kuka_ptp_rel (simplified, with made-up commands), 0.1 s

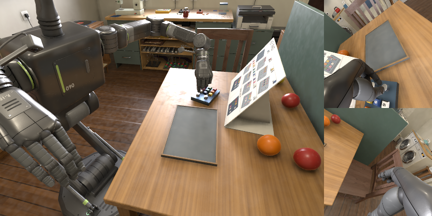R joints 104 73 -56 127 -96 98 -128, 411 -292 289, 0 0 -100, 100 0 0, 96, tips 15 -12 123, 21 106 124, 4 106 125, -13 107 122, -28 104 102. L joints 91 84 -90 97 119 -60 -58, 442 401 66, -1 1 -100, -49 87 1, 0, tips 15 -39 125, 16 -58 126, 7 -44 69, -10 -41 62, -22 -40 56. Torso joints 189. Camera 703 -387 560, -42 68 -60, 87 50 -4

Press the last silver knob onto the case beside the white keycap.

R: PTP_REL {A1 -0.02, A2 -0.06, A3 -0.04, A4 -0.02, A5 -0.05, A6 0.01, A7 0.03}
L: PTP_REL {A1 1.76, A2 1.70, A3 2.09, A4 1.44, A5 -0.93, A6 -2.26, A7 4.41}
L: GRIP(29.2)
L: SET_thumb({thumb_x -0.7, thumb_y 6.7, thumb_z -1.6})
L: SET_index({index_x -0.2, index_y -3.0, index_z -0.7})
